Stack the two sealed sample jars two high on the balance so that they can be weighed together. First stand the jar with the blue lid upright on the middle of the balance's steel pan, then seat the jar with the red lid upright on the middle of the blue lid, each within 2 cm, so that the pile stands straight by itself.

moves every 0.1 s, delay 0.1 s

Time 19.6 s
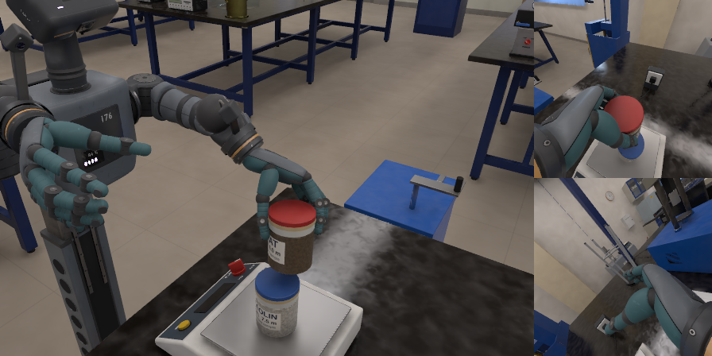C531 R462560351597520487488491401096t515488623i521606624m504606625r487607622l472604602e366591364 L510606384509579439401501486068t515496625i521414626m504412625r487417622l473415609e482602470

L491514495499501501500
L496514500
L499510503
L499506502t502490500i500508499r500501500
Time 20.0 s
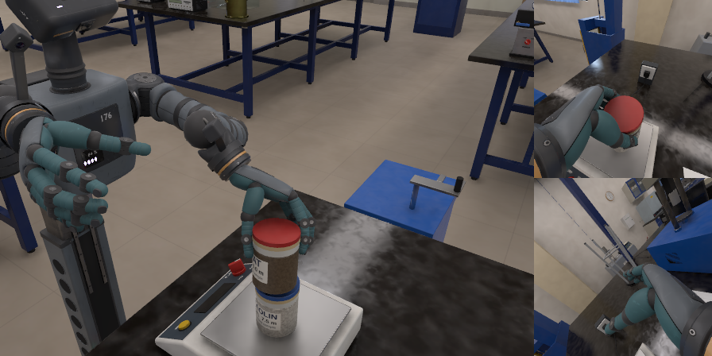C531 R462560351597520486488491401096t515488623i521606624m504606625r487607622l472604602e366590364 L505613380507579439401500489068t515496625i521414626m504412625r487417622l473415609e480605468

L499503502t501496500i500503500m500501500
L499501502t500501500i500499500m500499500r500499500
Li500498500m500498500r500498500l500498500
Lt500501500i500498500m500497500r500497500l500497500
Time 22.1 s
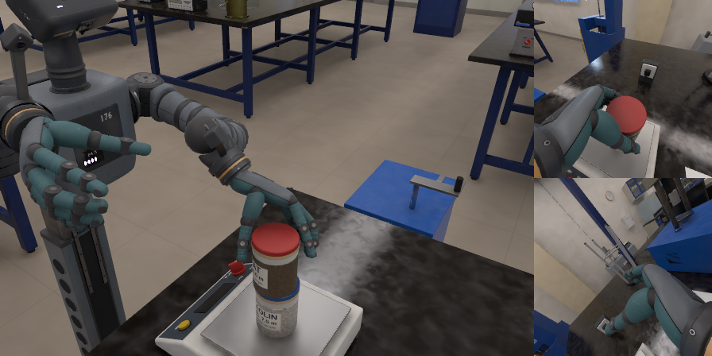C531 R462560351597521486488491401096t515488623i521606624m504606625r487607622l472604602e366590364 L505611382507579439401500489096t515510624i521396625m504396625r487396622l472398604e481605469

L496460529e512472515
Re502500500 L496461533e515464524
L496465535e513465527
L496474530e508478521
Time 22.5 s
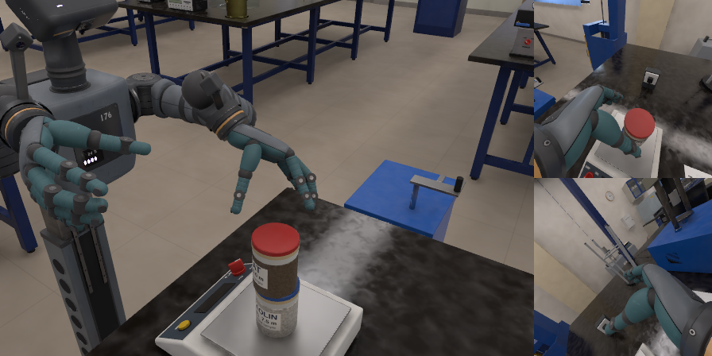C531 R462560351597520487488491401096t515488623i521606624m504606625r487607622l472604602e366590364 L504596392507578438401500489096t515512623i521396625m504394625r488394621l472396602e486595476

L497482522
L498491512
hold
hold
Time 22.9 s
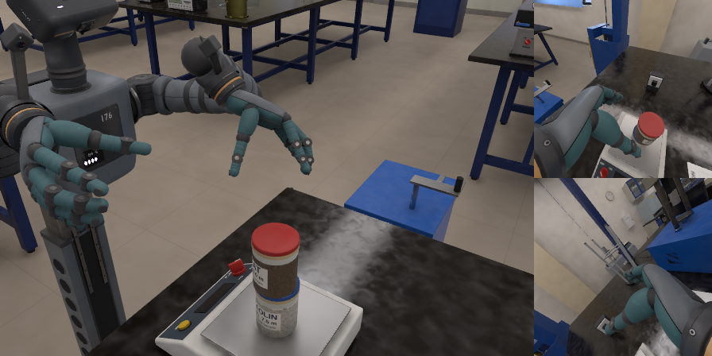C531 R462560351597520487488491401096t515488623i521606624m504606625r487607622l472604602e366591364 L503588402507579439401500489096t515512623i521396625m504394625r488394621l472395602e488589482

hold
hold
hold
hold
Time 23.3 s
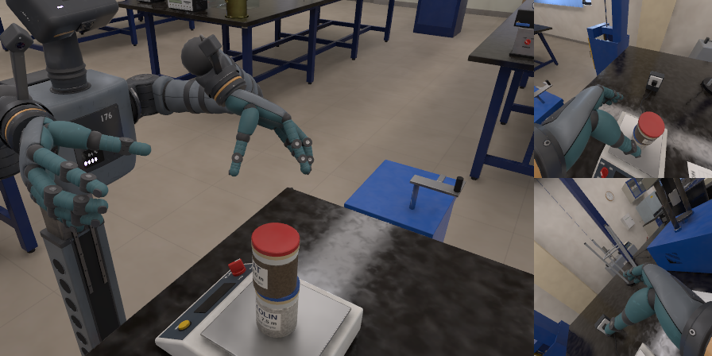C531 R462560351597521486488491401096t515488623i521606624m504606625r487607622l472604602e366591364 L503588402507579439401500489096t515512623i521396625m504394625r488394621l472395602e488589482

hold
hold
hold
hold
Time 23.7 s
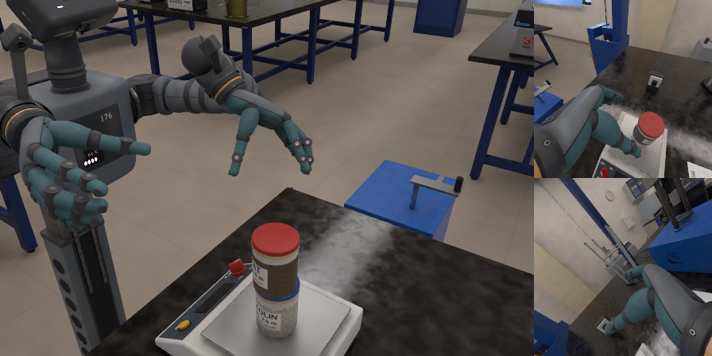C531 R462560351597520486488491401096t515488623i521606624m504606625r487607622l472604602e366591364 L503588402507579439401500489096t515512623i521396625m504394625r488394621l472395602e488589482

done
